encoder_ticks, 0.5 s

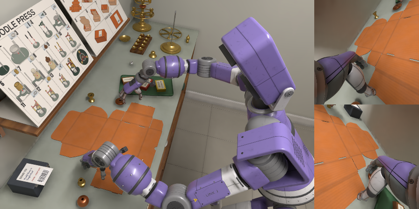R joints 89 43 -64 70 69 -57 -9, 640 -258 60, -5 -13 -99, 86 50 -11, 72, tips 15 3 125, 21 90 126, 4 90 125, -12 91 122. L joints 71 22 -24 74 37 -77 -16, 639 202 61, -5 13 -99, -86 50 11, 73, tips 15 -3 124, 21 -91 126, 4 -91 125, -12 -92 122. Torso joints 410. Base. Camera 326 689 1000, 13 -71 -69, -96 -26 8
3065,2534,1322,2846,2829,1395,1946,72,15,3,125,21,90,126,4,90,125,-12,91,122,2860,2304,1779,2894,2474,1167,1864,73,15,-3,124,21,-91,126,4,-91,125,-12,-92,122,410,0,0,2048

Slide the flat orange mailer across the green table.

3060,2530,1303,2885,2735,1391,2072,73,15,3,125,21,91,126,4,91,125,-12,91,122,2851,2301,1777,2881,2471,1187,1858,73,15,-3,124,21,-90,126,4,-91,125,-12,-91,122,410,0,0,2048
